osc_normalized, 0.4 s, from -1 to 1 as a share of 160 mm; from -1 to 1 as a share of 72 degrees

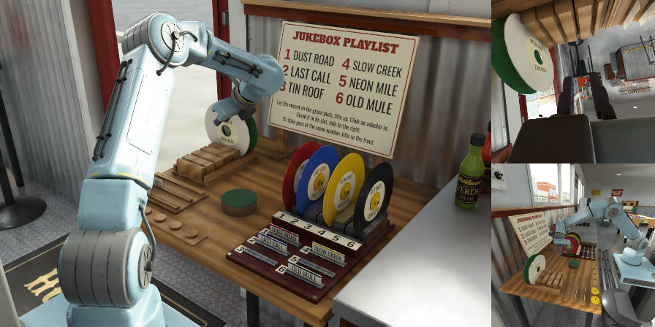R 632 291 184, 0 69 -72, -100 -1 0, 22. Base. Camera -249 -561 647, 67 60 -44, 65 -76 -3

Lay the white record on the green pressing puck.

[0.211, 0.003, -0.006, 0.007, 0.002, -0.007, 0.39, 0.000, 0.000, 0.000]
